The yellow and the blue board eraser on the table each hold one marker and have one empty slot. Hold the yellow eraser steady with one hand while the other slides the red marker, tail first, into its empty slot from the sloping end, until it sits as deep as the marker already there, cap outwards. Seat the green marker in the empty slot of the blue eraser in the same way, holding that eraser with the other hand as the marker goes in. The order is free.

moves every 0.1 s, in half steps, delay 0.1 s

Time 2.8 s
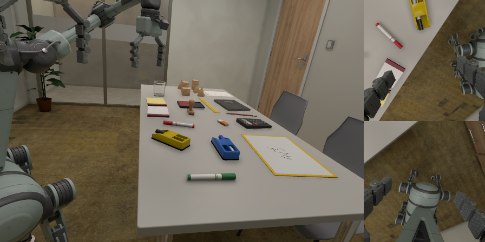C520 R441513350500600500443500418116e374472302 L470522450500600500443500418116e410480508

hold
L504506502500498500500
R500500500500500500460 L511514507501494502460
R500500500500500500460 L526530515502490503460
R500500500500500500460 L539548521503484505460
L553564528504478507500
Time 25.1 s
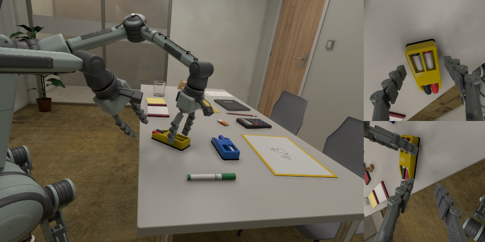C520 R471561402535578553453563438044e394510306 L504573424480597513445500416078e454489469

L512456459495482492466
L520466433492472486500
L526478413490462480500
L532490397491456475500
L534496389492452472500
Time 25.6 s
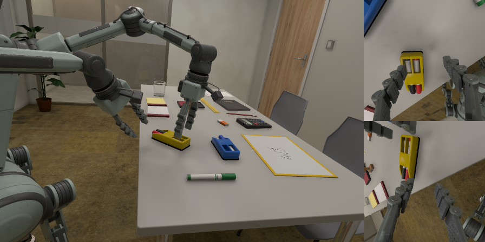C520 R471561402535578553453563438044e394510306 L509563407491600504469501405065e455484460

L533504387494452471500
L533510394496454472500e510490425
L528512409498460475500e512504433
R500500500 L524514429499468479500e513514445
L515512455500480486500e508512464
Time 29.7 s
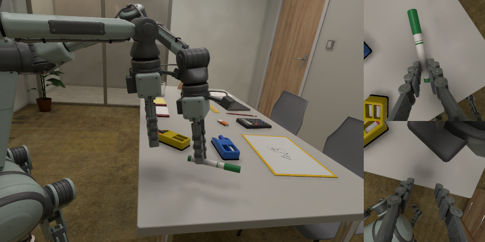C520 R487554374513599506525502403044e403501334 L519566375518598492460500408014e459487449

L496500505500580500500
L496500505501586502500
L495500508501588502500
L495500508500590500500e504516507
L497500507499592498500e505512497
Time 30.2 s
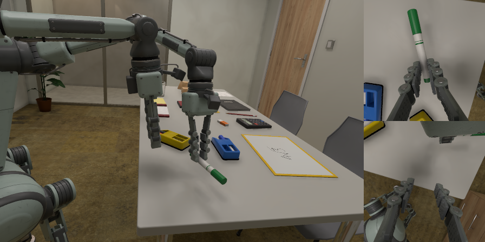C520 R488554373514599504528500404044e403501333 L518566377506598481407499465014e461493454

L494500506502592499500
L494500506502590499500e505504478
L495500508500586500500e506504475
L497498507500582500500
L497500507500578500500
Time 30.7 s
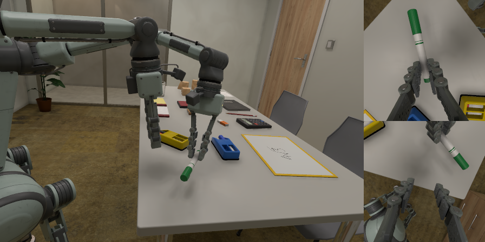C520 R488554373514599504528500404044e403501333 L516566379490598483412500547014e463496449

R502500499 L497500507500570500500e505504473
L497500507500562500500
L498500504499556498500e501494476
L500500504499546498500
L498498504502536499500
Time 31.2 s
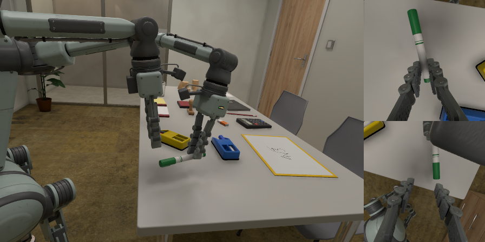C520 R488554373514599504528500404044e403501334 L516566381482598491459500591014e463496442

L498500504500526500500e500496488
L500500500500518500500
hold
hold
L501500502500500500500
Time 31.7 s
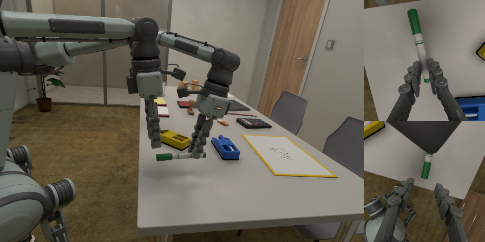C520 R488554373514599504528500404044e403501334 L516566381481598495472500596014e463496440

hold
hold
R501508502
R504516502
R507528503
R508536502
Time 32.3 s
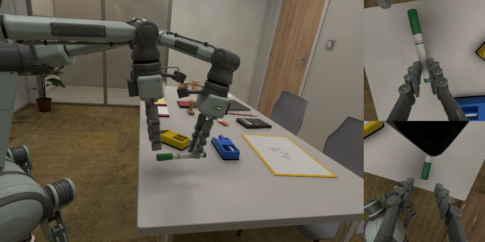C520 R489558373514599504528500404044e403503334 L516566381481598495472500596014e463496440

R507538503502498499500
R506538501500498500460
R504530500500500500460
R504520502500500500460
R501508502500500500460
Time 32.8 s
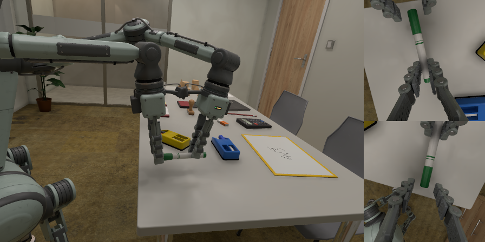C520 R490567374514599504528500404026e404508335 L516566381481598495472500596014e463496440

R500502500500500500468
hold
hold
R500498500
hold
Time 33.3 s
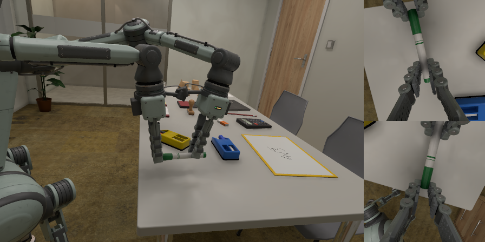C520 R490567374514599504529500404016e404508335 L516566381481598495472500596014e463496440

hold
R500500500
hold
L500502500500500500516
hold
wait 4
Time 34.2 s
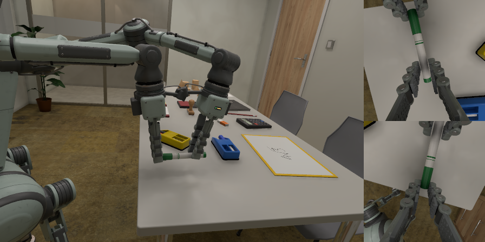C520 R490567374514599504528500404016e404508335 L516566381481598495472500596030e464496440

hold
hold
L500498500500500500514
L500490500
L500480500
L500466500
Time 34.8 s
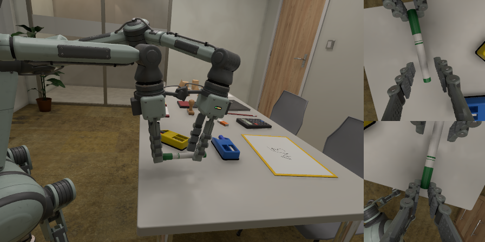C520 R490567374514599504528500404016e404508335 L516564381481598495472500596044e463495440

L501458502500498500500
R500498507503504501500 L508458509498488501500
R499494517507510500500 L517466520499476503534
R498490534515522502500 L528482534499460506500
R498486549525536503500 L538496542496446505500
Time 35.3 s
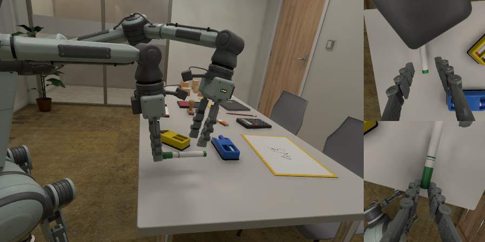C520 R490566378514599510519507402016e404508336 L519554386480598490455500589044e462493442

R497484570534546502500 L548510555496436505500
R495482583540554501500 L556518559496428505500
R497484589545560496500 L559524564494422506500
R498488591546562490500e490496454 L560526566493420504500
R497492585541558486500 L558530563492424503500
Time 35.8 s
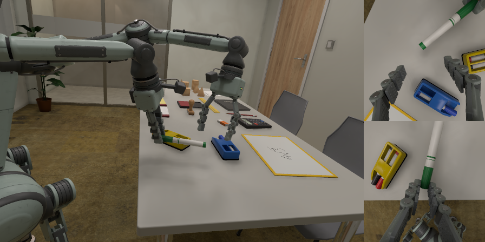C520 R489562398526591533475539411016e403508328 L533558401487596475411500545078e463499451

R497496575534552483500 L553532559493428500500
R498498558528540485500 L547530553494438499500
R498500542519528488500 L540524541494450499500
R498500520510514494500 L526516526497466499500e497498511
R498500508503504498500 L514510515499482498500e497494507
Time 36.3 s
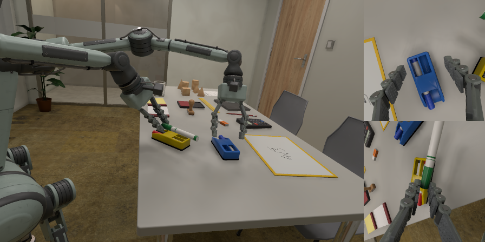C520 R488561415551576540452564440016e402504326 L546566415504594466401500488078e462502459

L508504505499492498500
hold
R500502500
hold
hold
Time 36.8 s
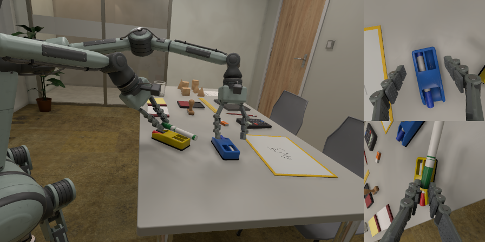C520 R488561415552576540452564441016e402504326 L547567416506594465402500482078e462502460

L498500501
L498502501
L498508501
L498520501
L498530501e502500496
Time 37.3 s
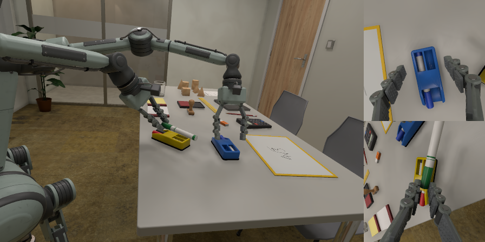C520 R488561415552576540452564440016e402504326 L547569416506594466402500482078e462502460

L497534499e502496492
R500500500 L499532498e501496490
L501530502500498500460e501498490
L501522502500500500460e501498490
L500512500502500499460
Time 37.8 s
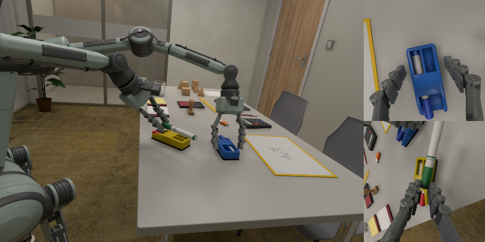C520 R488561415552576540452564440016e402503326 L547578416506594465402500482078e462502458

hold
L500500500500500500500
L498500501500500500460
L500500500500500500460
L500500500500500500490
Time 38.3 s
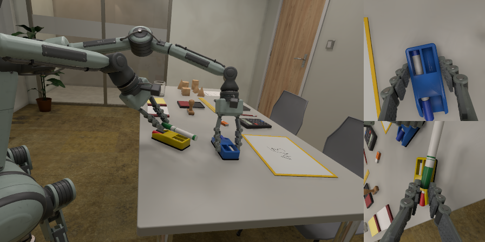C520 R488561415552576540452564440016e402503326 L547578416507594466402500482056e462502458

L500500500500500500490
L500500500500500500490
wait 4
L500492500
L500480500
R498498501 L499466498
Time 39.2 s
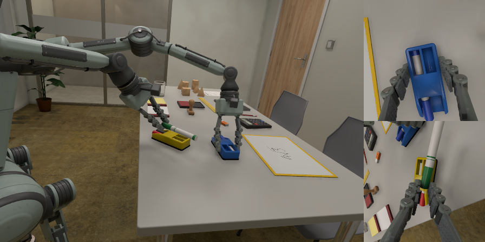C520 R488561415552576540452564440016e402504326 L547577416507594466402500482055e462501458

R495496503 L497456495500498500500
R488488510 L490452476501486502500
R480482517 L483456454500472500500e486460511
R477482517 L475468430500458500500
R484486512 L469482413498446501500e483452492
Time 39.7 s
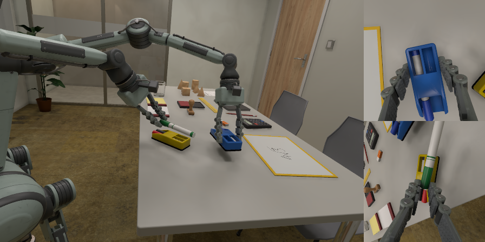C520 R485558418552576540452564440016e401500327 L543565406513594468407500462055e459491459

R497496502 L467496405500442500500e489456474
R509508492 L467504410500444500500e494466464
R516514488 L472506425498452501500e498478463
R518514487 L480506446498466501500e500490469
R514512489 L489504471498482501500e501496483
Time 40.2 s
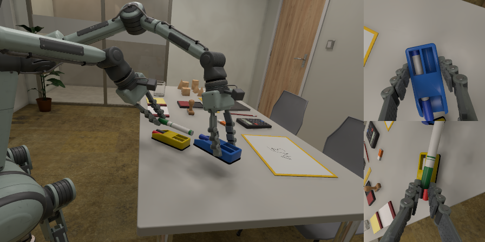C520 R486559417552576540452564440016e401502327 L536565386526594477433500426055e457483450

R511510491 L496502490e501500494
R506506494 Le500500500
R503502498500502500500
R502500499 L500498500500498500500
hold
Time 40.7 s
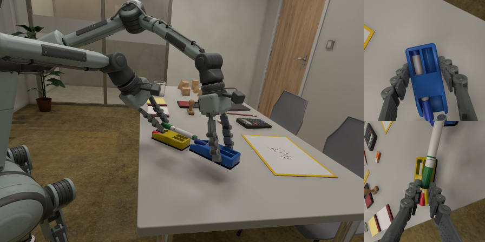C520 R488561415552576540451564441016e402503326 L535566383527594478437500422055e457482450

L500500500
hold
hold
R500502500
R503508501
R507514500
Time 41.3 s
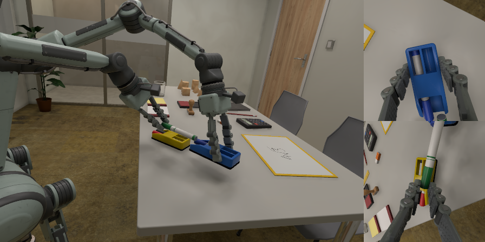C520 R489562415552576540451564441016e402504327 L535566383527594478437500422055e457482449

R510516496
R510516494
R512516490
R515512486
R514506484
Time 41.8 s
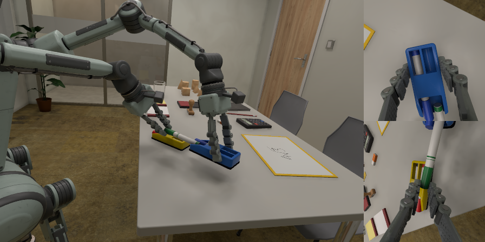C520 R492566412552576540452564441016e402507327 L535566383527594478437500422055e457482449

R514502484
R517500485
R519500486
R519500486
R519498486
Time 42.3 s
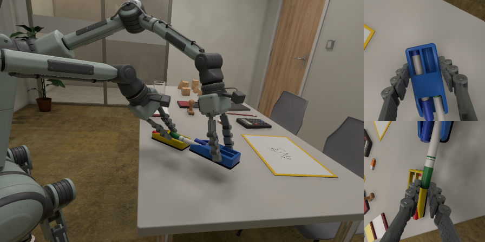C520 R497566409552576540451564441016e403510327 L535566383527594478437500422055e457482449

R523498483
R522500482
R520498483
R521498484
R521498484
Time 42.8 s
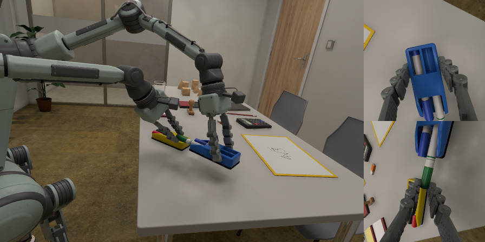C520 R503566404552576540451564441016e404513328 L535566383527594478437500422055e457482449

R519498486
R519496486502500499500
R517496489
R514496492501500502500
R512496493
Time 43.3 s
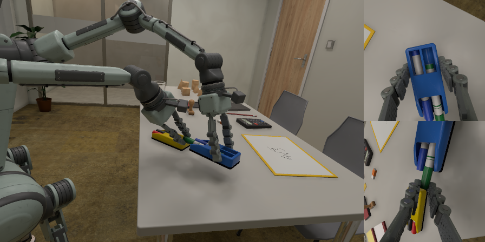C520 R507566401551576541451565442016e404516330 L535566383527594478437500422055e457482449

R509498492
R508500495
R508500495
R505498497
R503498498
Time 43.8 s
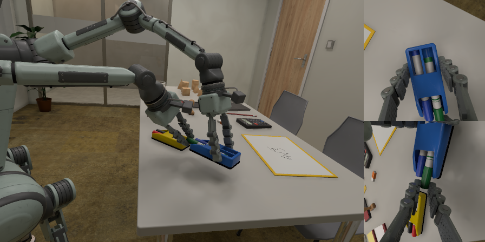C520 R510565399551576541450564442016e405517331 L535566383527594478437500422055e457482449

hold
R502500499
hold
hold
R500500500500500500511
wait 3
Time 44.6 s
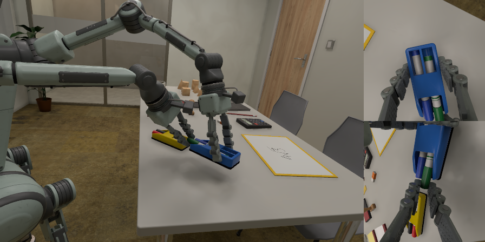C520 R510565399550576541450564442018e405517332 L535566383527594478437500422055e457482449

hold
hold
hold
R495500503
R491502508
R486502511
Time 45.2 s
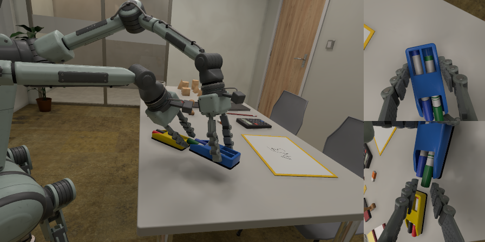C520 R509566399551576541450564442027e405517331 L535566383527594478437500422055e457482449

R484502512500500500473
R488502510
R491502508
hold
R498500501
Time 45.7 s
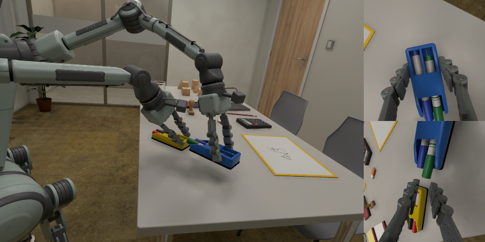C520 R506566402551576541450564442011e404516330 L535566383527594478437500422055e457482449

R502500499
R502500496
R506500494
R509498492
R512500493
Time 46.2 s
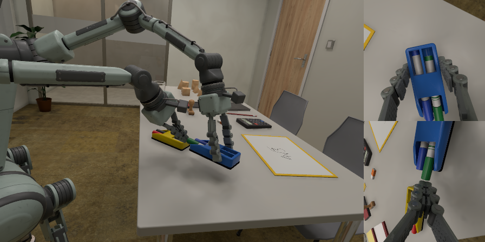C520 R507566401551576541450564442000e404516330 L535566383527594478437500422055e457482449

R512500490
R512500490
R511500491
R508500495
R507500496
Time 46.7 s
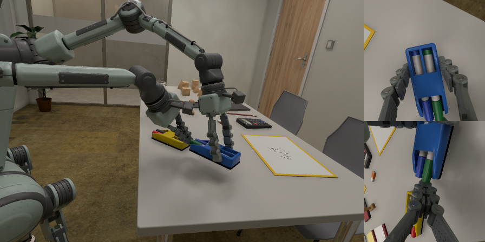C520 R510566398550576541450564442000e405518332 L535566383527594478437500422055e457482450

hold
hold
R497496502
R492492505
R484486512 L500498504500502500500
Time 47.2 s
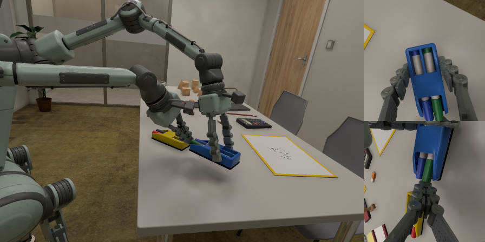C520 R509565399551576541450564442000e405517332 L535566383527594478437500422055e457482450

R480482517 L505498511500508500500
R480482517 L511496533500522500500
R482486513500500500540 L522494557500536500500
R489492509500500500540 L529496581500548500500
R496496505500500500540 L534500592501556502500
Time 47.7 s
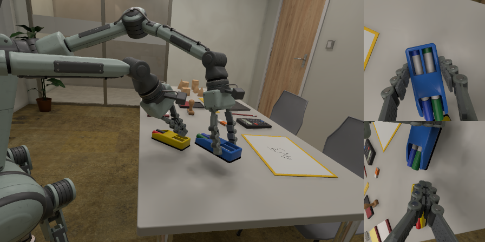C520 R505561403551576541450564442001e404513329 L539565396520594472419500441055e458490459

R498498504500500500540 L535512594501558502500
R498498501500500500540 L531524587502554499500
R500500500500500500540 L521534564502540499500
R500500500500500500540 L514536538502526499500e511522479
L508536516e508504479
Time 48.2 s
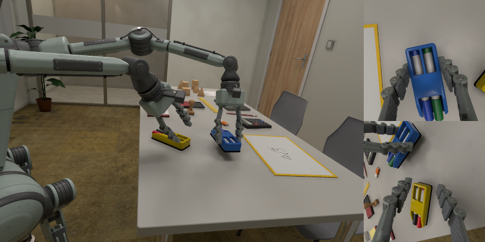C520 R505561403551576540450564442067e404512329 L546572416506594466402499481055e462502460

L502532503e502494485
L500524500e503494489
L500516500e502498492
L500510500e501500494
L500504500500502500522e498498497
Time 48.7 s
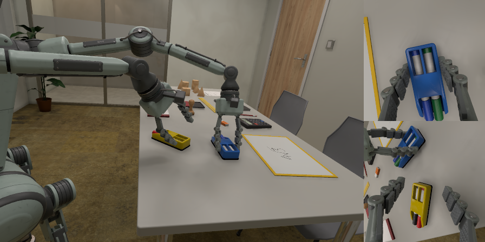C520 R505561403551576540450564442078e404512329 L547578416506594467402500482055e463502457

hold
hold
hold
hold
hold
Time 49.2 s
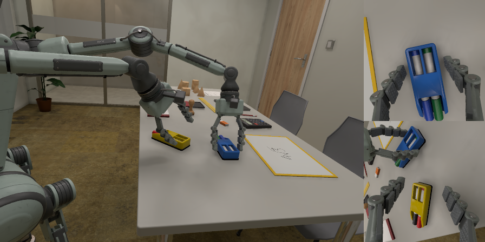C520 R505561403551576540450564442078e404512329 L547578416506594467402500482078e463502457

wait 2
R500498500 L500490500
R500496500 L500478500
R500492500 L500462500
R500490500 L500450500
R500488500 L502442499
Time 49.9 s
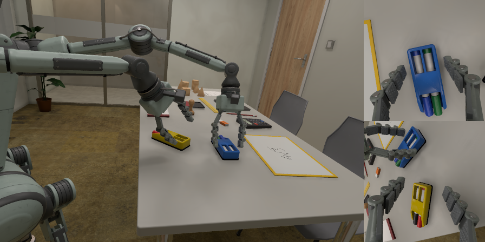C520 R505560403551576540450564442078e404512329 L547572416506594467402500482078e462498457

R500488500 L499440498e493484504
R500490500 L499448498e495490503
R500494500 L501458502
R500496500 L500474500
L499490498
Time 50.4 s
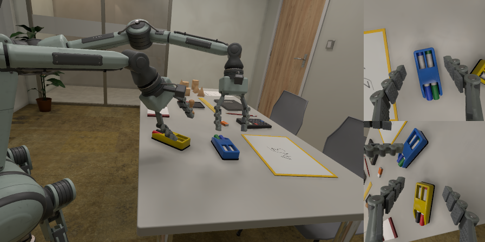C520 R505557403551576540450564442078e404510329 L547558416506594467402500482077e461495457

L500498500
hold
hold
hold
hold
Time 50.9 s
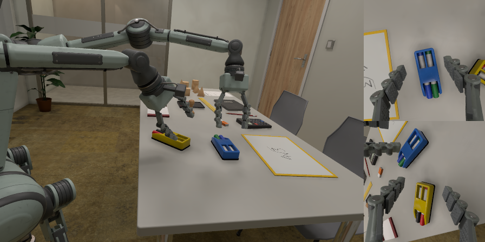C520 R505557403551576540450564442078e404510329 L547557416506594467402500482078e461495457

hold
hold
hold
hold
hold
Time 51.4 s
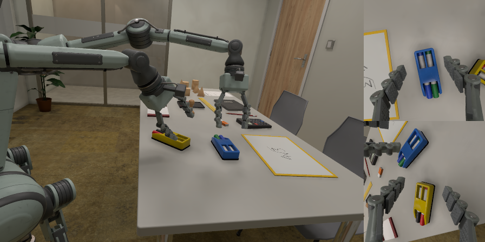C520 R505557403551576540450564442078e404510329 L547557416506594467402500482077e461495457

done
